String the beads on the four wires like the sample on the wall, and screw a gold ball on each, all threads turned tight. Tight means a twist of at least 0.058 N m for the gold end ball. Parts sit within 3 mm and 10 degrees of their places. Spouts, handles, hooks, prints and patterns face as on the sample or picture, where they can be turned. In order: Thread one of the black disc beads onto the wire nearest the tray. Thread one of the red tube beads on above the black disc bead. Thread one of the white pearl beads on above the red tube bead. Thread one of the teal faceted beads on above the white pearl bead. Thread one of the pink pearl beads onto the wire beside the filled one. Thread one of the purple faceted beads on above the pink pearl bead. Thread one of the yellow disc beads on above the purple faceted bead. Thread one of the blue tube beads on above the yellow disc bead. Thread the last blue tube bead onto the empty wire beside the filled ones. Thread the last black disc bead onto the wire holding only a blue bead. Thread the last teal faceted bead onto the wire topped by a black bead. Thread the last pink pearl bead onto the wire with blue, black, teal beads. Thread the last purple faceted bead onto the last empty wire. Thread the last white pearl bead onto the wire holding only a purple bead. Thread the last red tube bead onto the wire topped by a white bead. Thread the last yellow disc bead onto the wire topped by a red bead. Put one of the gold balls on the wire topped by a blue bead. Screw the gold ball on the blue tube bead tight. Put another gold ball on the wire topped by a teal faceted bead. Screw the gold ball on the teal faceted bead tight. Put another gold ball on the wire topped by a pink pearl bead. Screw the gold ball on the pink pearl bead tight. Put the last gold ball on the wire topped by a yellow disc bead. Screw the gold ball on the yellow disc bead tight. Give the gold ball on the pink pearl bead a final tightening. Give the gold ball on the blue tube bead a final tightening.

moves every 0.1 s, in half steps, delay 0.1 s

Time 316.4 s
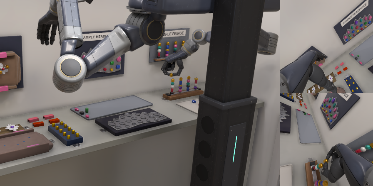C518 R551624706495600501400495507004t518533606i518559608m507545564r490541558l478541552e648572669 L431570593501600500556500417096t515512623i521394624m504394625r487393622l472396602e455576520

R599492563500468500500e502494501
R597498561500470500500e495488512
R585504551500474500500e490488518
R567510538501478498500e486492520
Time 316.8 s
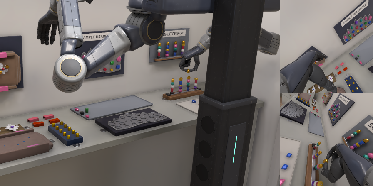C518 R573622720495600499401494484004t518533606i518559608m507545564r490541558l478541552e649571668 L431570593501600500556500417096t515512623i521394624m504394625r487393622l472396602e455576520

R542514525501486498500e487496515
R519514511
R506508502501498498500
hold
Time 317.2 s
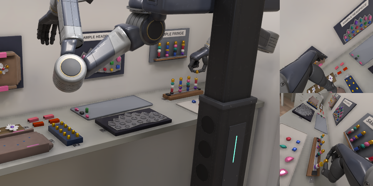C518 R583625726494600498404494473004t518533606i518559608m507545564r490541558l478541552e647570671 L431570593501600500556500417096t515512623i521394624m504394625r487393622l472396602e455576520

hold
hold
R501500498
hold
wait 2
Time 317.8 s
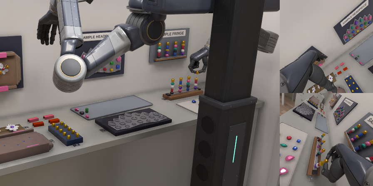C518 R583626726495600499404495473004t518533606i518559608m507545564r490541558l478541552e647570671 L431570593501600500556500417096t515512623i521394624m504394625r487393622l472396602e455576520

R501510498t500503499i501495497r500501499l500501499
R500520500i501494497m500500499
R498524499
R498520499499504502500r499501499
